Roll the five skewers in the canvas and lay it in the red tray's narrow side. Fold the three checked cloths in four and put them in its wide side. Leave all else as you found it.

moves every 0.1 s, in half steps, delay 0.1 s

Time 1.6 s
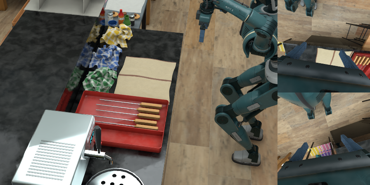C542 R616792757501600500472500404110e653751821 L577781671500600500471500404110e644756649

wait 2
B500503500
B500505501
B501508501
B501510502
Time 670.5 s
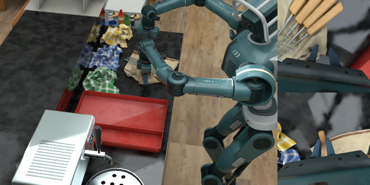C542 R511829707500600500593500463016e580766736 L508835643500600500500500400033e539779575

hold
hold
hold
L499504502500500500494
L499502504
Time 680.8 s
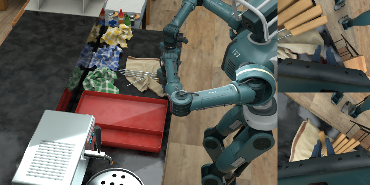C542 R538831667500600500559500419016e577762731 L533835621500600500564500424022e541780547

L498490499500506500500
L498478499500510500503
L497466498500512500500
L497458498500512500500
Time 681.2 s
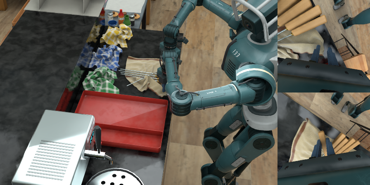C542 R538831667500600500559500419016e577762731 L533833621500600500561500421025e541779547

L497462498498512499500e500474500
L497468498498510499500
L498482499500506500500
hold
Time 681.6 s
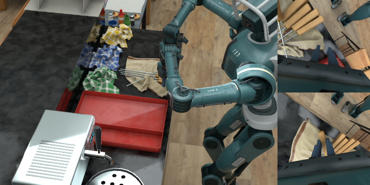C542 R538831667500600500559500420016e576762731 L532825621500600500554500416025e541774547

hold
L491498503500512500503
L479496505500522500500
L472494505500526500500
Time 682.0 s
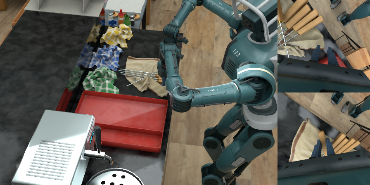C542 R538831667500600500559500420016e576762731 L531824621500600500550500413025e541774547

L467492506500526500500
L462492510500526500500
L459492511499526502505
L454490510499526502500
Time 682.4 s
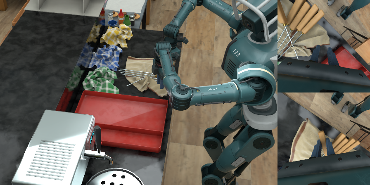C542 R538831667500600500559500420016e576762731 L524823622500600500532500405028e541773549

L453488512500526500500
L454490510500526500500
L457492510500526500500
L458492508502524501500
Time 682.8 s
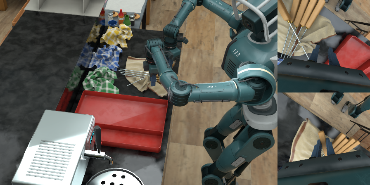C542 R538831667500600500559500419016e576762731 L514820624500600500512500401030e540772554

L463492509501524503503
L471492507499526502500
L478494507500526500500
L486498503500514500500
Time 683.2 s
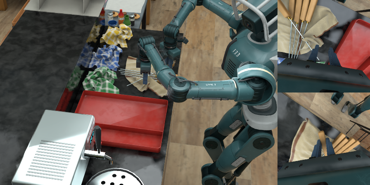C542 R538831667500600500559500420016e576762731 L506819626500600500493500400033e539772559

hold
hold
hold
hold
hold
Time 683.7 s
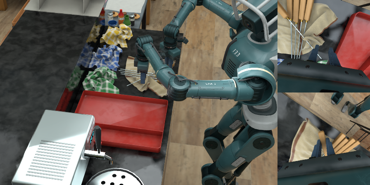C542 R538831667500600500559500420016e576762731 L505819626500600500486500401033e539772560

L502504501500486500500
L501510503500470500500e501498503
Re501496498 L499514504500464500500
L499516504502464501500
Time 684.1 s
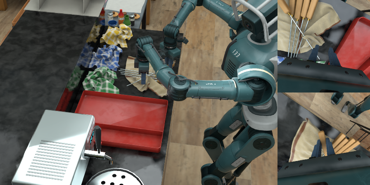C542 R538831667500600500559500419016e577762731 L505820627500600500501500400033e539772560

L502520504502464501500
L502524504500464500500
R500500500 L500524507500464500500
L500524507500464500500
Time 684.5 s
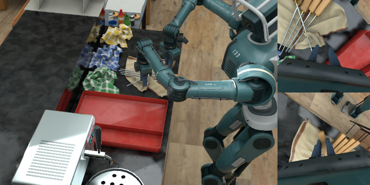C542 R538831667500600500559500419016e577761731 L505825628500600500528500404033e539773561

L501524506500464500500
L501524503500464500500
L501522503500464500500
L501520503502466501500
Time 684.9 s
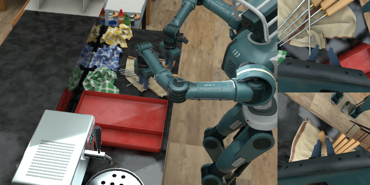C542 R538831667500600500559500420016e577761731 L505830629500600499554499416033e539776562

L502520501502480501500
L501520498500494500500
L500520500
L499518502500500500500
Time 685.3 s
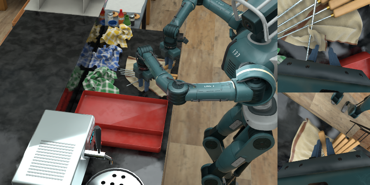C542 R538831667500600500559500419016e577761731 L505834629500600500564500423033e539779562

L500514500
L500512500
hold
hold
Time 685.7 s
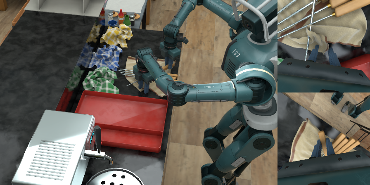C542 R538831667500600500559500419016e577761731 L505837629500600500564500423033e539781562

hold
L499502502500500500495
L498502503
L497502505500500500495
L497502505500500500495
L497502505
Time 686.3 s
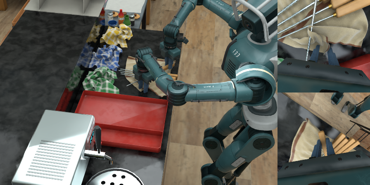C542 R538831667500600500559500419016e577761731 L505837630500600500564500423028e539781563

L495502504498500499495
L495502504498500499495
L498502503500500500495
R500500500 L498502503500500500495
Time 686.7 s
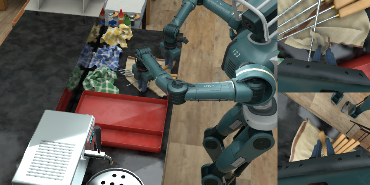C542 R538831667500600500559500419016e577761731 L504837631500600500564500423017e539781565

L498502503500500500495
hold
L500502500500500500497
hold
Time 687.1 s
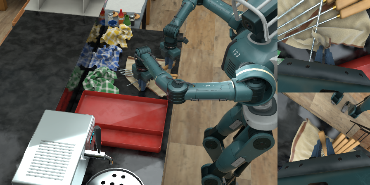C542 R538831667500600500559500420016e577761731 L503837631500600500564500424009e539781565

L498502499500500500497
hold
L500502500
L500502500500500500504
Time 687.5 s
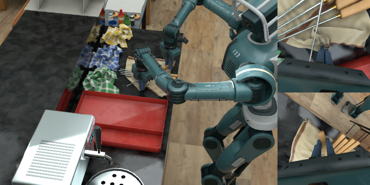C542 R538831667500600500559500420016e577761731 L503837631499600500564500423002e539781565

hold
hold
hold
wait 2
R500500493500506500504 L498496499500504500500
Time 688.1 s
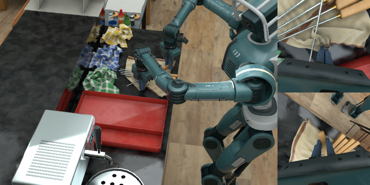C542 R538831667500600500559500420016e577761731 L503837631499600500564500424002e539781565

R501498488500512500500 L496490495500508500500
R501498481500514500500 L495486494500510500500
R501498477500514500500 L495484494500510500500e498484499
R502498475500514500500 L493484493500508500500
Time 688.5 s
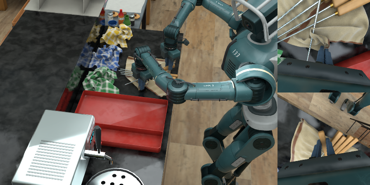C542 R538831664500600500552500415016e575761729 L502835630500600500560500420002e539780565

R501498477500516500500 L491486492500510500500
R502498475500516500500 L493492493498514499500
R501500474500516500500 L491494496500516500500
R501500474500518500500 L488494497500518500500
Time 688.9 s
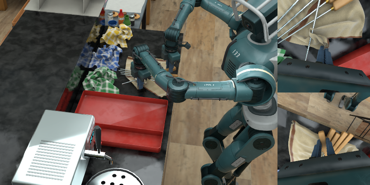C542 R539830659500600500542500409016e572760726 L501833629500600500552500415002e539777564

R502500472498518499500 L486494495500518500500
R501500470497518501500 L485496497500518500500
R500500471499516502500 L485496497500518500500
R500500471500516500500 L484498499500518500500
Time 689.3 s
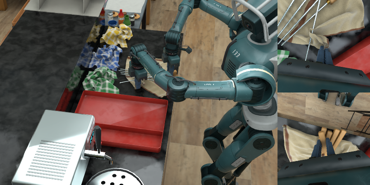C542 R539830653500600499529500404016e569760721 L498832628500600500540500408002e539777565

R500500471500518500500 L484498499500518500500
R499500473500518500500e488488475 L484498499500518500500
R496500473500516500500e488490475 L483498496499518502500
R495498475500514500500 L483500496499516502500
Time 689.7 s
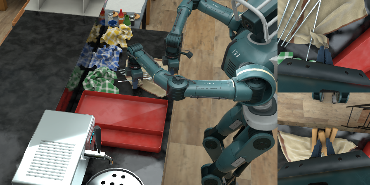C542 R539830646500600500516500401016e566759716 L494831627500600500527500404002e539777567

R495500475500512500500 L482502498500516500500
R496500473500512500500 L481502499500514500500
R496502473500512500500 L482502498500514500500
R496502473499512502500 L481502496500514500500
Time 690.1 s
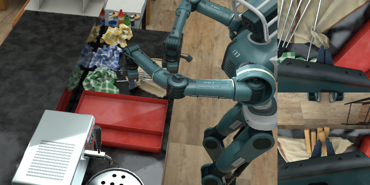C542 R538831641500600500506500400016e564759710 L490831627500600500516500401002e539777569

R496502473499512502500 L479502498500514500500
R495502475500512500500 L481502499499514502500
R494502477500512500500 L482502498499514502500
R496500478500512500500 L482502498500514500500
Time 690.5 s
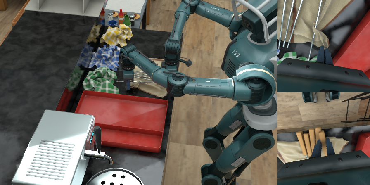C542 R538831635500600500497500400016e562759705 L486832626500600500505500400002e539777573

R498500482500512500500 L484502499500514500500
R497502486500512500500 L488502499500514500500
R498502489500512500500 L490502500499514502500
R500500493
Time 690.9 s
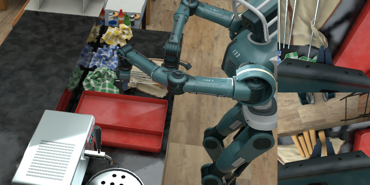C542 R537831631500600500488500401016e560759701 L483833626500600500494500400002e539777576

L498500499500502500500
R500500500 L498500499
hold
hold
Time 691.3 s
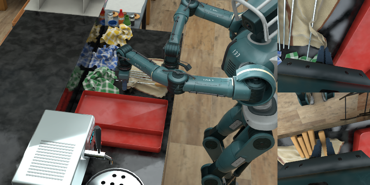C542 R537831630500600500486500401016e560759700 L483833626500600500492500400002e539777577

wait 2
R500502500
R500506500
R499510497
R499510497
R499510497
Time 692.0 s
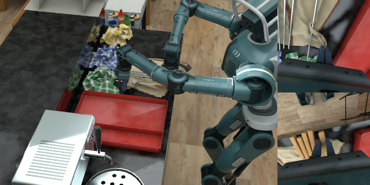C542 R537833630500600500486500401016e560760700 L483833626500600500492500400002e539777577

R499510497
R501510498
R500506500
R500502500
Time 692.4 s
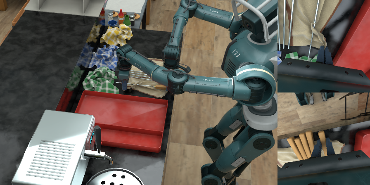C542 R537835630500600500486500401016e559761699 L483833626500600500492500400002e539777577

R500500500500500500510
R500500500500500500505
hold
hold
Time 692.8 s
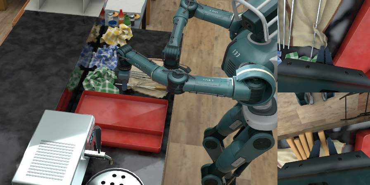C542 R537835630500600500486500401023e559762699 L483833626500600500492500400002e539777577

R500500500500500500511
hold
hold
hold
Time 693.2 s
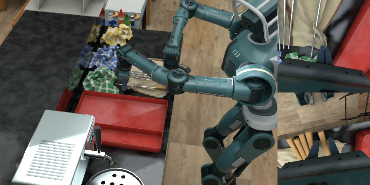C542 R537835630500600500486500401032e559762699 L483833626500600500492500400002e539777577

R500498500
R500492500e501492498
R500486500500500500505e503486499
R500480500
R500474500500500500508
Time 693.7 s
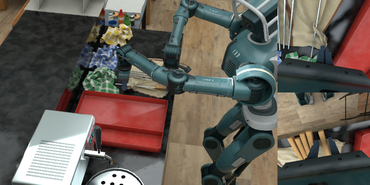C542 R537834630500600500486500401032e559760699 L483833626500600500492500400002e539777577

R500472500
R500478500
R500488500
R500496500
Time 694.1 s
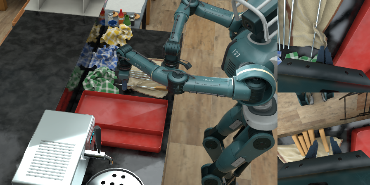C542 R537828630500600500486500401041e560757700 L483833626500600500492500400002e539777577

hold
hold
R500500507500502500508
R499500516500504500517
R499500523
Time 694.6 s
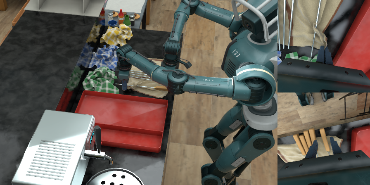C542 R537828631500600500485500401046e560757700 L483833626500600500492500400002e539777577

R498498528500502500516
R497498532500504500500
R498498535500504500509
R499500538
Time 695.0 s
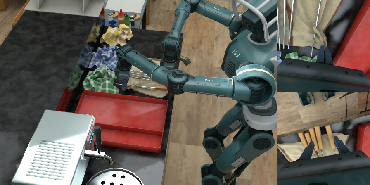C542 R536827637500600500482500402071e562757706 L483833626500600500492500400002e539777577

R500500536500502500509e516492530
R499500533500504500500
R497498529500504500508
R498498525
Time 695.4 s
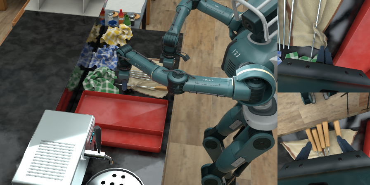C542 R536827645499600500480500402088e565756712 L483833626500600500492500400002e539777577

R499500519501502498500
R500500510
R501500503500502500500
hold
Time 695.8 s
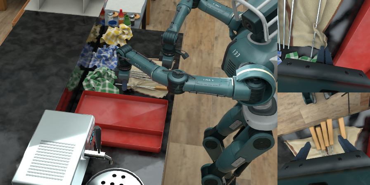C542 R535827648500600500479500402092e567757715 L483833626500600500492500400002e539777577

hold
R508504498
R517510497
R524514497
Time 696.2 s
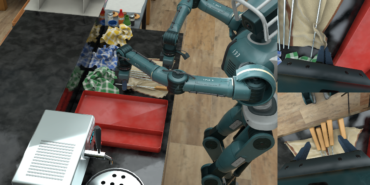C542 R537828648500600500478500402092e567757715 L483833626500600500492500400002e539777577

R527516496
R522518496
R516518498500502500500
R508518498
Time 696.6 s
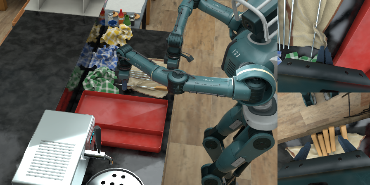C542 R542831647500600500478500402092e567758716 L483833626500600500492500400002e539777577

R503520499
R500518500
R500514500
hold
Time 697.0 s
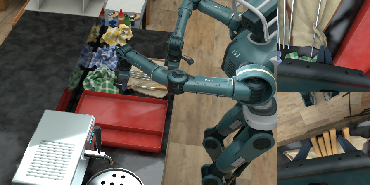C542 R542835647500600500478500403092e566760716 L483833626500600500492500400002e539777577

R500502500
R500500500500500500494
hold
hold
